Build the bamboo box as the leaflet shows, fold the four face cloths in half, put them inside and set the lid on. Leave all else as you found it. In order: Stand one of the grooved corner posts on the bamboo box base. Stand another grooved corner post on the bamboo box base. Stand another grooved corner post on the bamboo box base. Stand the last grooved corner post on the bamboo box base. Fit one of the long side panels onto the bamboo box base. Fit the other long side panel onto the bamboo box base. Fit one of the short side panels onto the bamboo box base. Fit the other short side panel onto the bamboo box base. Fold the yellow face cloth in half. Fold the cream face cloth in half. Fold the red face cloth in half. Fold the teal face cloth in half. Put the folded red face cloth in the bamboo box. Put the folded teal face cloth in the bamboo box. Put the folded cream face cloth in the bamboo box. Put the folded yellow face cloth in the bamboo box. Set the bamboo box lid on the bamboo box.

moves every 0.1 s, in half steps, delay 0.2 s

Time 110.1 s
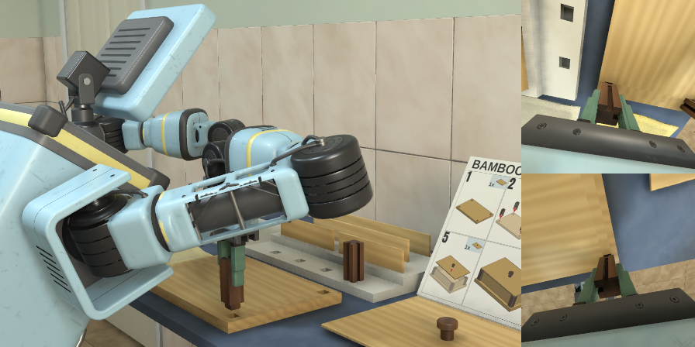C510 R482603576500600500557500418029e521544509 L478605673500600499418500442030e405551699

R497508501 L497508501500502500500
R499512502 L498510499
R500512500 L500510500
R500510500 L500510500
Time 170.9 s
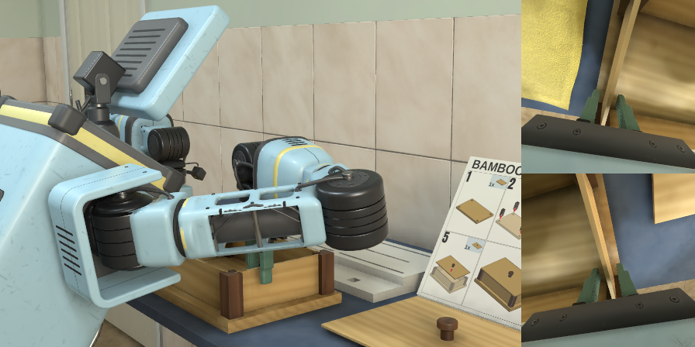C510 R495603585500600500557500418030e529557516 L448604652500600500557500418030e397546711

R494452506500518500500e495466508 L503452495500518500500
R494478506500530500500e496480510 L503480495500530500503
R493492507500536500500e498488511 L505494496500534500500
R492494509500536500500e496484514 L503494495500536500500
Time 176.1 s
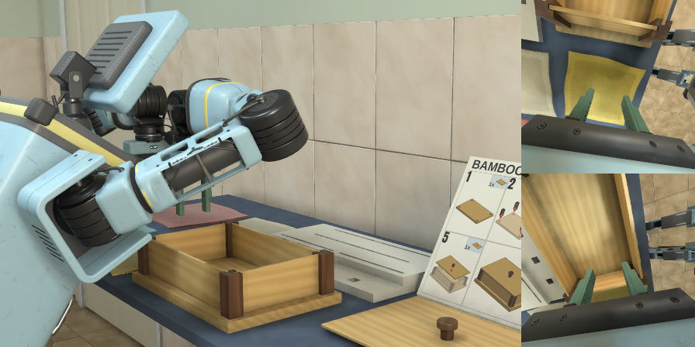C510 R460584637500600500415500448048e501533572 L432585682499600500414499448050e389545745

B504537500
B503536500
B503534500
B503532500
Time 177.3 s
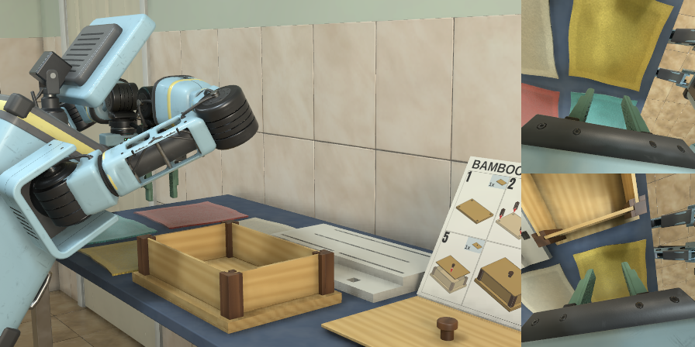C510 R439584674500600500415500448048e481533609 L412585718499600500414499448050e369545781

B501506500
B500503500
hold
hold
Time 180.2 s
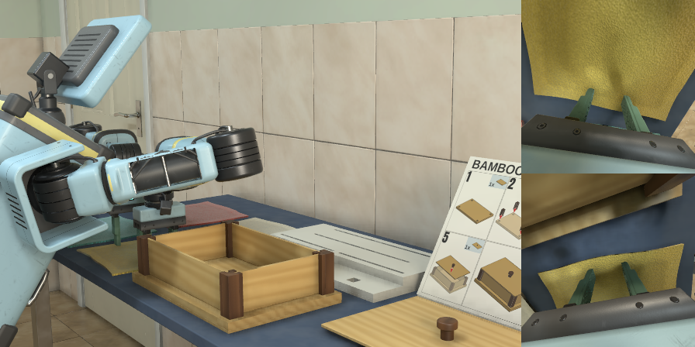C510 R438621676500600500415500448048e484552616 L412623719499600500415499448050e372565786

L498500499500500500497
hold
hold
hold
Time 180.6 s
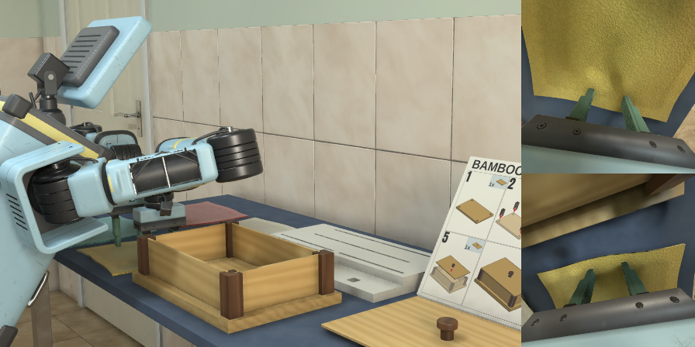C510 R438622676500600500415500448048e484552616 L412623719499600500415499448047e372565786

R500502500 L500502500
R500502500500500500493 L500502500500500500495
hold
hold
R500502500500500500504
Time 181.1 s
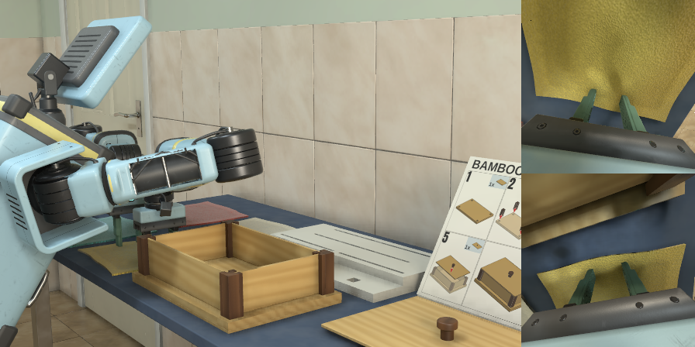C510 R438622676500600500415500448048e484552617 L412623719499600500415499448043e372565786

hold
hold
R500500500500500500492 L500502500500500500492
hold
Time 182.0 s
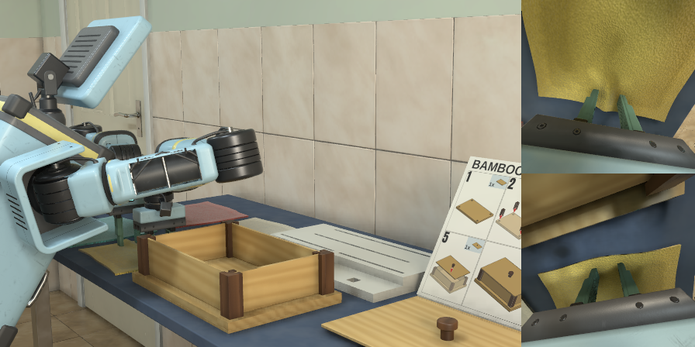C510 R438622676500600500415500448034e484552617 L412623719500600500415500448035e372565786

hold
hold
R500502500500500500493 L500500500499500502493
hold
L500502500500500500500
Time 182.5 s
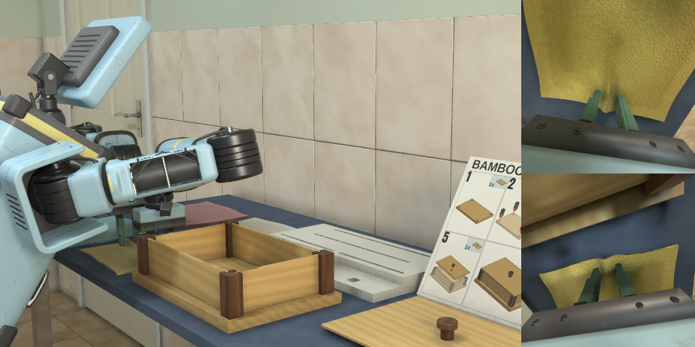C510 R437622676500600500415500448027e484552617 L412623719500600500415500448028e372565786

hold
hold
R500502500500500500492 L500502500500500500492
hold
hold
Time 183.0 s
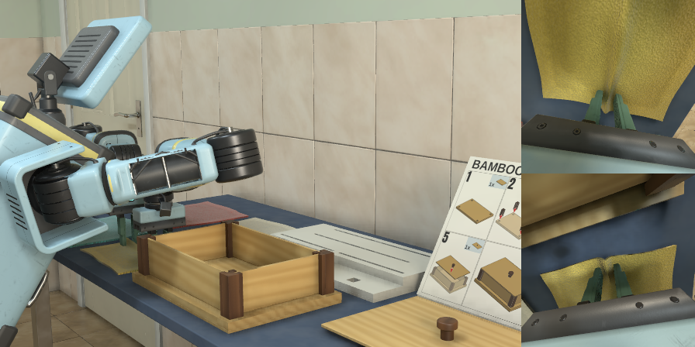C510 R437622676500600500415500448021e484552617 L412623719499600500415499448021e372565786

hold
R500502500500500500493 L500502500500500500493
R500502500500500500493 L500502500500500500493
hold
hold
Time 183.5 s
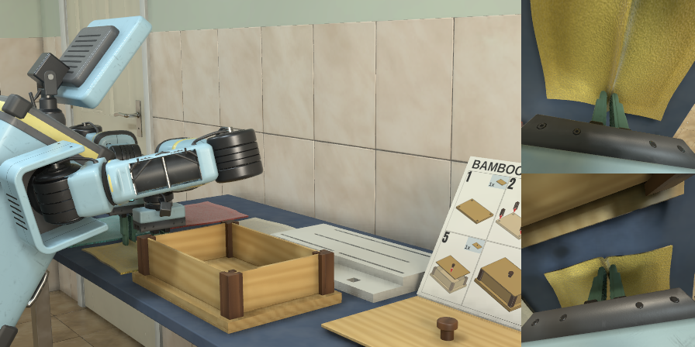C510 R437622676500600500415500448006e484552617 L412623719499600500415499447006e372565786

hold
R500500500500500500490 L500500500500500500490
hold
hold
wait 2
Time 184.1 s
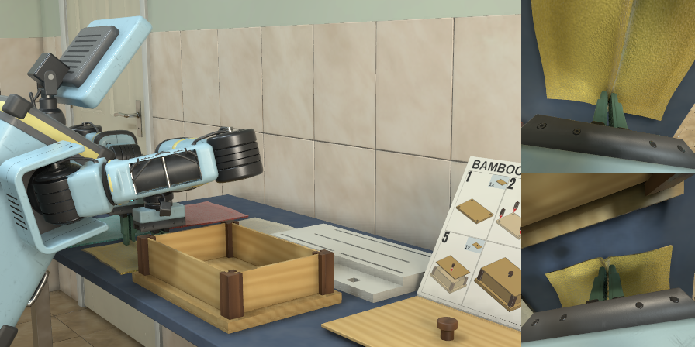C510 R437622676500600501414500448004e484552617 L412623719500600500415500448005e372565786

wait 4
R500498500 L499498502
R500490500 L499490502
R502480501 L500480500
R501470498 L500470500
R501458498 L500458500
R500448500 L500448500
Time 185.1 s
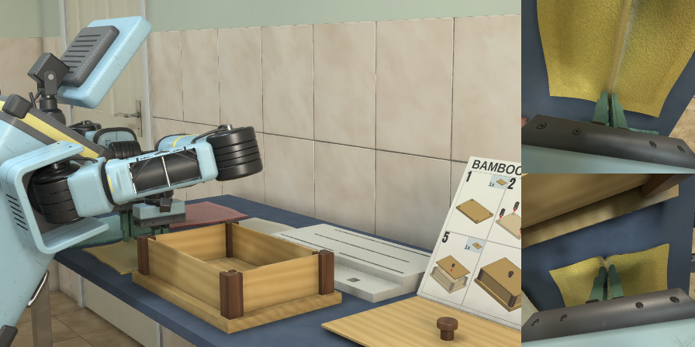C510 R437619676500600501414500448004e484551616 L412620719499600500415499448005e372564786

R498446499 L498446499
R498446496e491466492 L497446498e497464498
R493448496 L493448496e497462498
R486450492 L486450492
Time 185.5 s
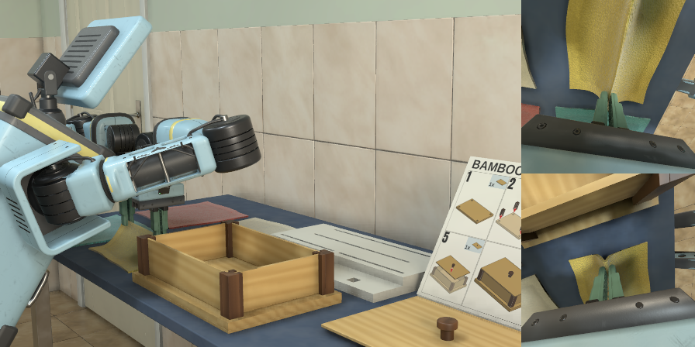C510 R437608676500600501415500448004e483546614 L411609719500600500415499448005e372559785

R480452487 L480452487
R477454484 L476456485
R479464485 L478464486
R481474488 L483472489
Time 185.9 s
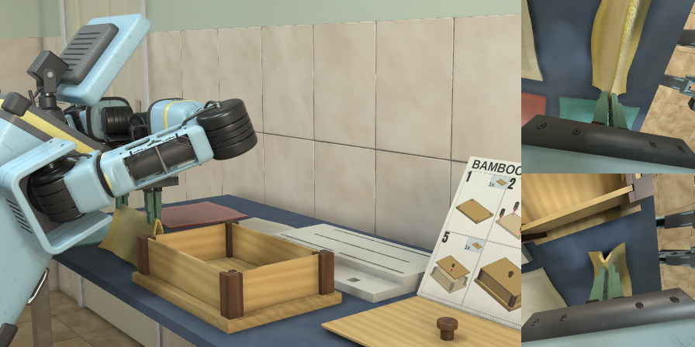C510 R434597674500600501414501448004e481539613 L408598717500600500415500447005e371551785

R488482493 L488480493
R493488496 L493490496
L497496498
hold
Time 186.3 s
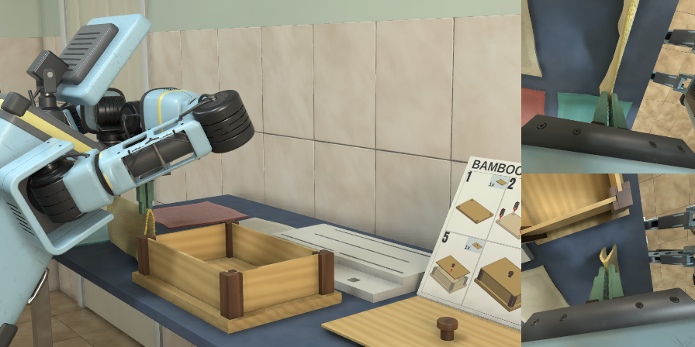C510 R430592672500600501415500448004e479535612 L405592715500600500415500447005e371547784

hold
hold
hold
hold
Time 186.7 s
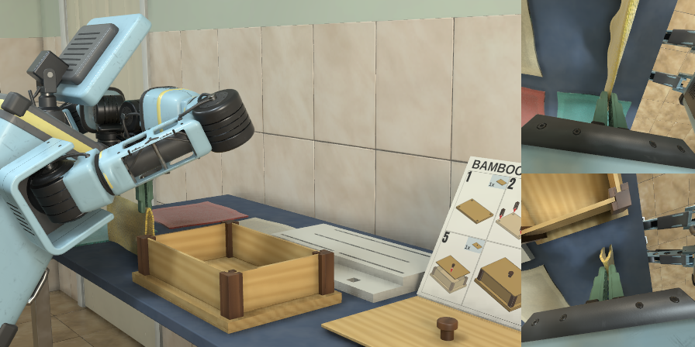C510 R430591672500600501415500448004e479535612 L404592714499600500415499448005e371547784

hold
hold
hold
hold
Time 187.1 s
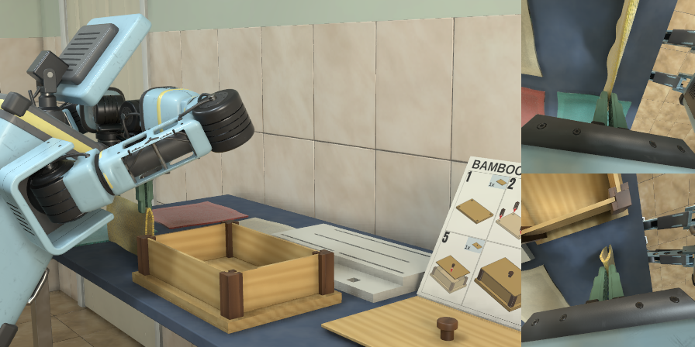C510 R430591672500600501415500448004e479535612 L404592714499600500415499447005e371547784

hold
hold
hold
hold
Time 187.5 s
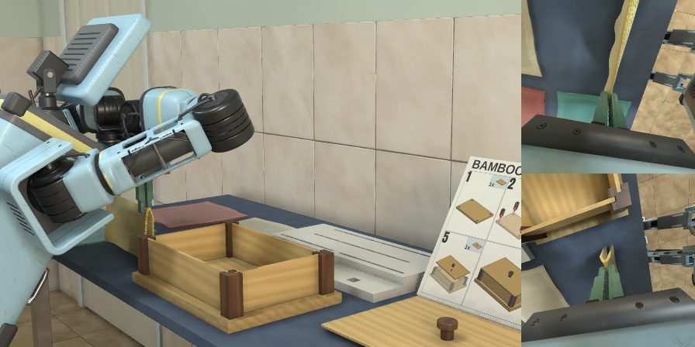C510 R430591672500600501415500448004e479535612 L404592714499600500415499447005e371547784

hold
hold
hold
hold
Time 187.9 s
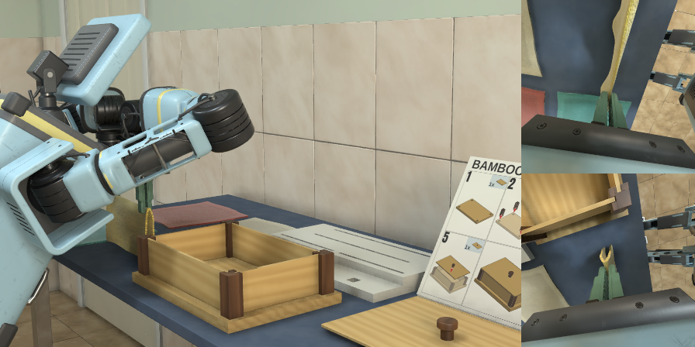C510 R430591672500600501415500448004e479535612 L404592714499600500415499447005e371547784

hold
hold
hold
hold
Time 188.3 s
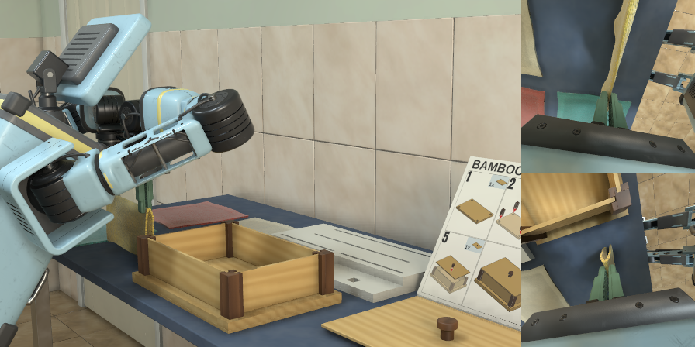C510 R430591672500600501415500448004e479535612 L404592714499600500415499447005e371547784

hold
hold
hold
hold
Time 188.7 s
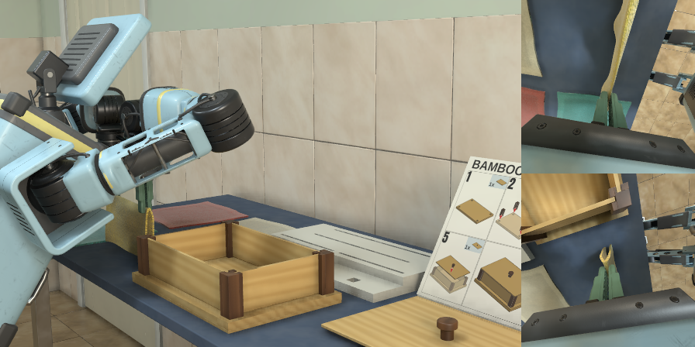C510 R430591672500600501415500448004e479535612 L404592714499600500415499447005e371547784

hold
hold
R503502502 L503502502
R508506505 L507504507
R517512511 L516510512
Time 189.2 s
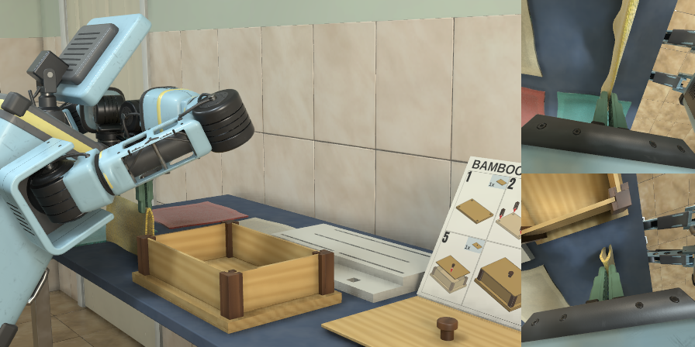C510 R430591672500600501415500448004e479535612 L404592714499600500415499447005e371547784

R524516518 L523516516
R533522523500498500500 L528524522500498500500
R540528527e505520508 L534530526
R540534530500498500500e505518508 L537532528500498500500e500518504
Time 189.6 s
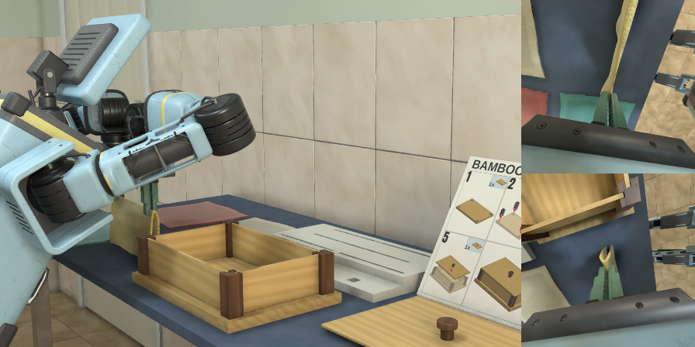C510 R434593674500600500415500448004e480537612 L408594717499600500415499448005e371549784

R539534529 L535534527e501516503
R538534526501498498500 L536534525501498498500
R538536526501496498500 L535538524
R538538526 L534538526500496500500
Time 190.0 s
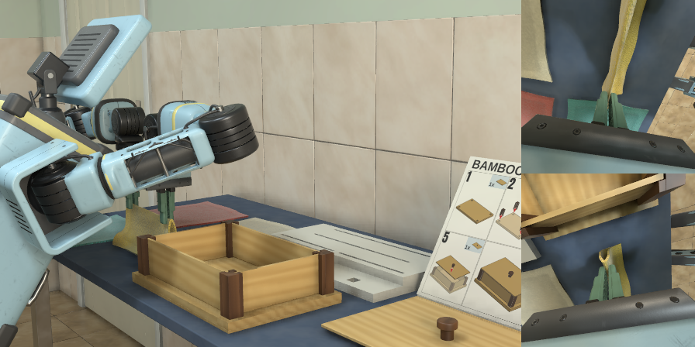C510 R442600680500600500415500447004e481542614 L415601722499600499416499446005e371553785

R537538528500498500500 L534536526
R537538528 L534536526
R540536527500498500500 L535538524501498498500
R540536527501498498500 L535536524
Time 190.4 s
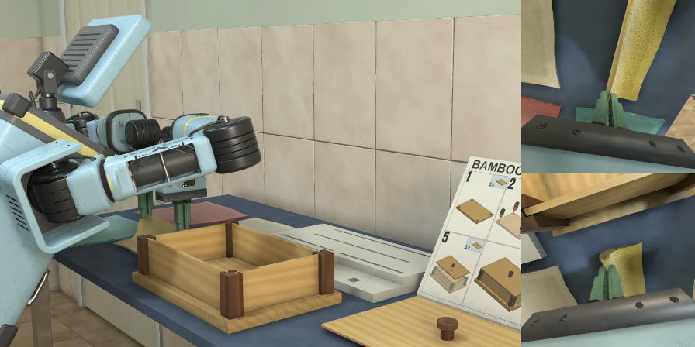C510 R451608686500600500416500445004e483548616 L423610728499600499417499445005e372559786

R536536525501498498500 L535536524500498500500
R531530522 L528530522e508508495
R524524518500498500500 L522524518500498500500
R516516512 L514514511
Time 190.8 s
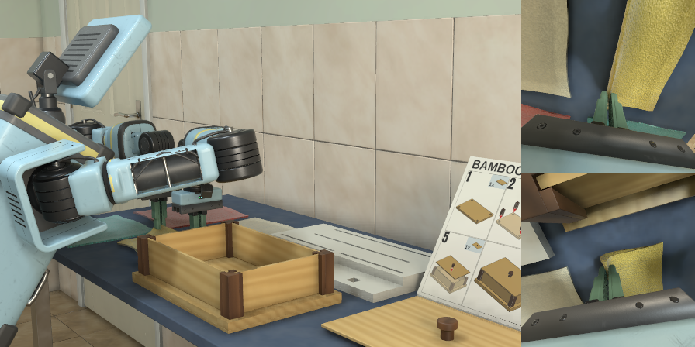C510 R459616692500600500417500444004e484553619 L431618733499600499417499444005e373564785

R510510506 L508510505501498498500
R505504503
L502502501
hold
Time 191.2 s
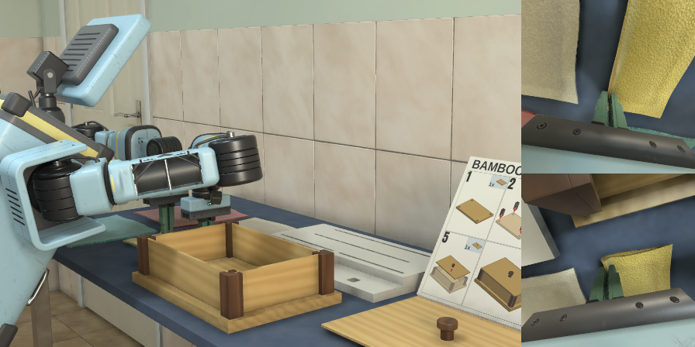C510 R463620695500600500417500444004e484555621 L434621736499600499418499443005e374565785

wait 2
R502500501501498498523 L502502501500500500523
hold
R502502501500500500500
hold
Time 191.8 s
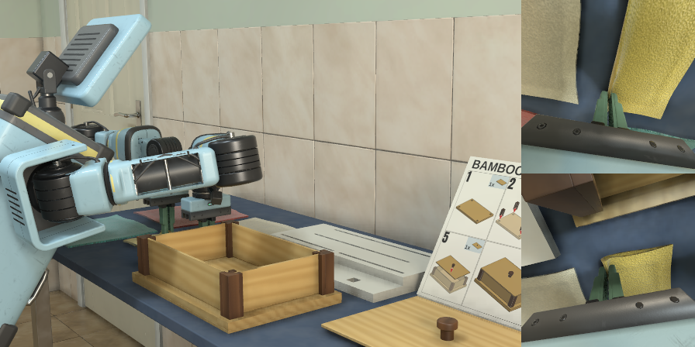C510 R463620695500600500418500443004e484555621 L434622736499600500418499443008e374565785

hold
hold
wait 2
R500492500 L500492500
R502482501500500500503 L502484501500500500503
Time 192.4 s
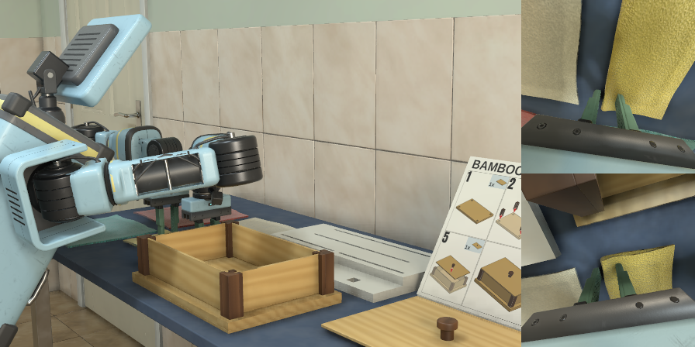C510 R463621695500600500418500443027e484556621 L434622736499600500418499443028e374565785

R507468504e496478500 L507468504
R514456508500498500505 L511458509500498500507
R527450521 L525452520
R543454536500498500504 L540454534500498500504
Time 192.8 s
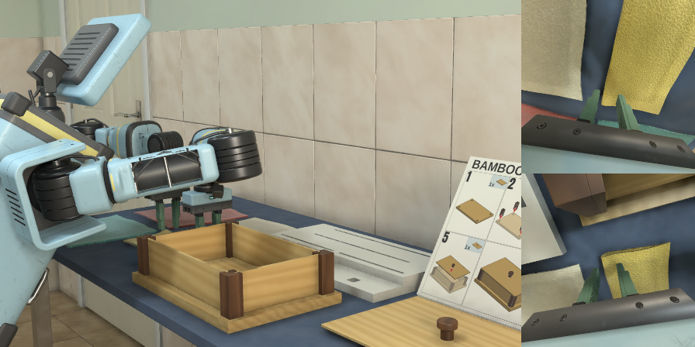C510 R464615696500600500418500443035e483553621 L435616737500600500418499443035e374563784

R557470549 L556468546500498500500
R563488553500498500503 L563486553500498500503
R567496556 L566494553500498500500
R567496556500498500504 L565494554500498500504
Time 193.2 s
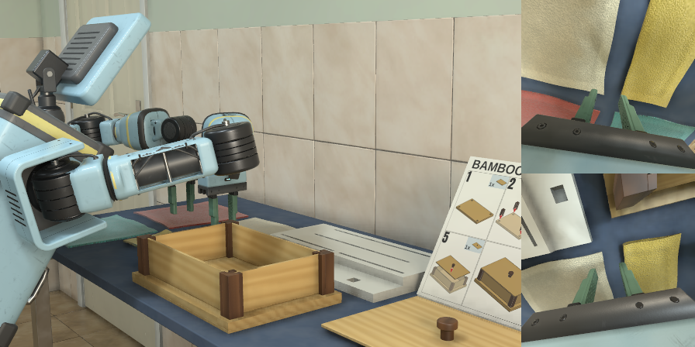C510 R474607704500600500419500442042e482550626 L445609745499600500419499441042e377559782

R564494556 L565494554501498498500e533494473
R564494556501498498500e477502563 L563496553e535494470
R556496546 L554496545501498498500e533494469
R543496536501498498503 L542496535501498498503
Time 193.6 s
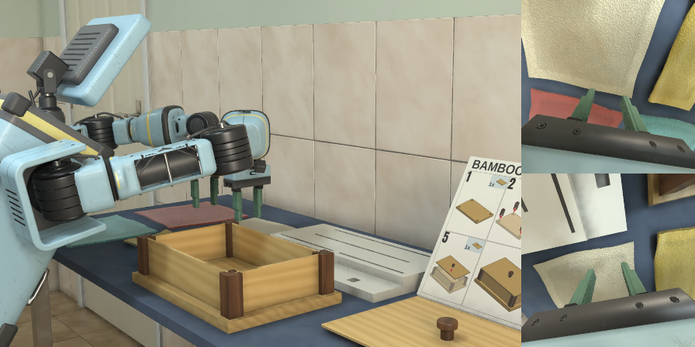C510 R489606716499600500419499441046e479552638 L459608757499600499420499440046e384559777

R529500525 L530498523
R517500515 L518500513
R507498507 L508500505
hold
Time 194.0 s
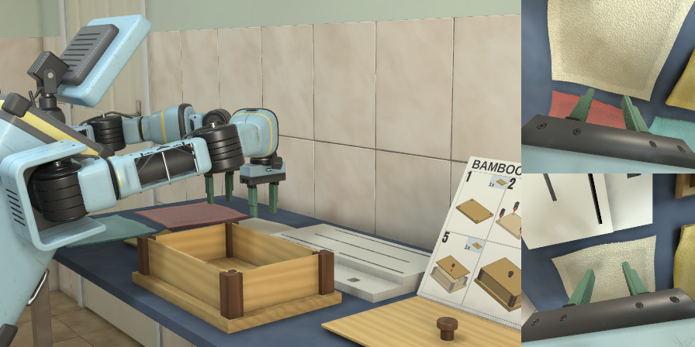C510 R497605723500600500420500440049e474553649 L467607763499600499420499439049e390558771

hold
hold
R506530499 L503530499
R509560496 L506558499
R509570496 L507568497
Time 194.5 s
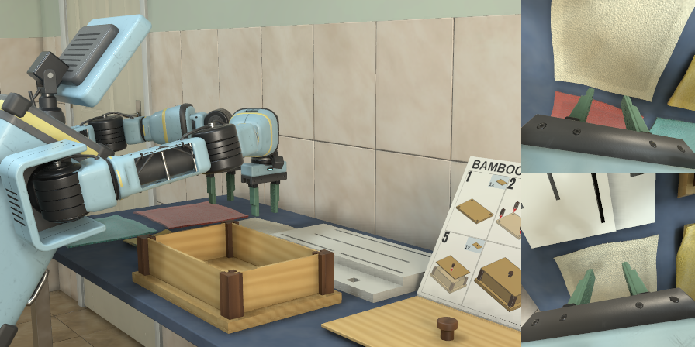C510 R498605724500600501420500440049e473553651 L468607764500600499420499439049e391558770

R508558498 L507556497
R504540498 L502538497
R501524498 L501524498
R500514500 L500514500
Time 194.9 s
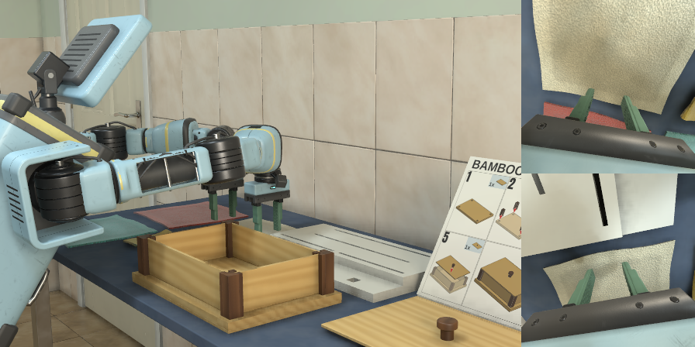C510 R500618723500600501420500440049e475560650 L469620763500600499420499439049e392565770

R500510500 L500510500
L500506500
hold
hold
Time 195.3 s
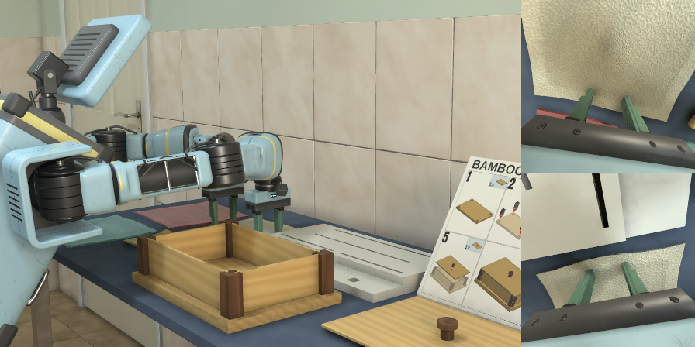C510 R500622723500600501420500440049e475562650 L469623763500600500420499439049e392567770

L500502500
L500504500
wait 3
R500504500500500500492 L500504500500500500492
hold
hold
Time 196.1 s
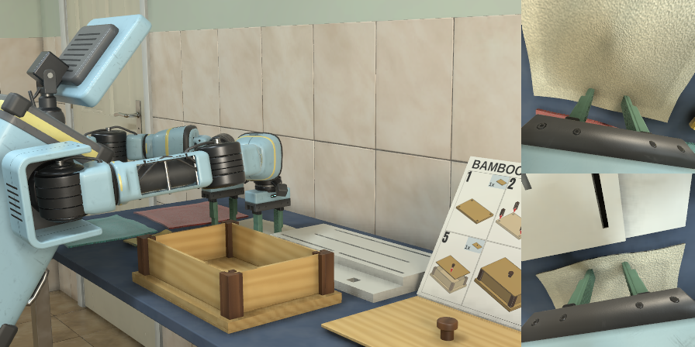C510 R500622723500600501420501440049e475562650 L469624763500600500420500439049e392568770

R502502501
R502502501500500500492 L500502500499500502492
hold
hold
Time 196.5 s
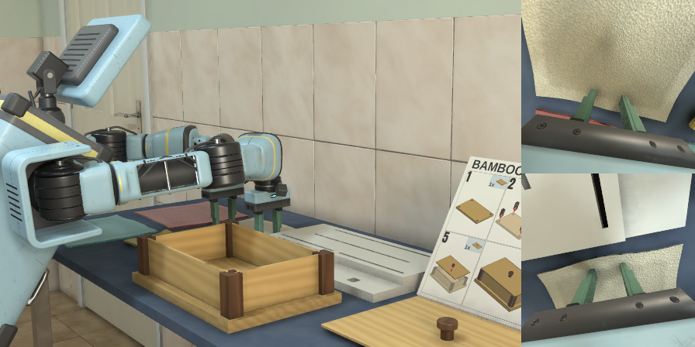C510 R500622723500600501420501440042e475562650 L469624763500600500420500439042e392568770

hold
R500502500500500500493 L502504501500500500493
hold
hold
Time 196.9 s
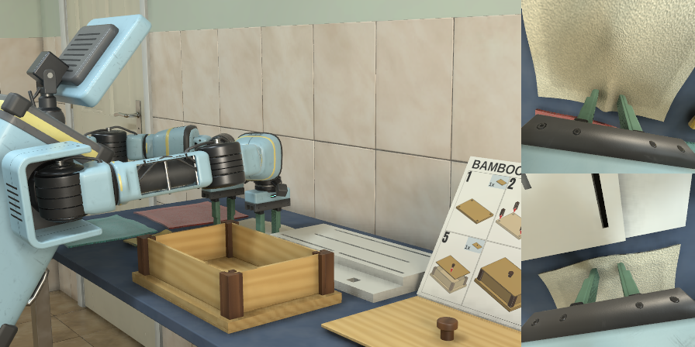C510 R500622723500600501420501440028e475562650 L469624763499600499420499439028e392568769

R502504501500500500492 L500502500500500500493
hold
hold
hold
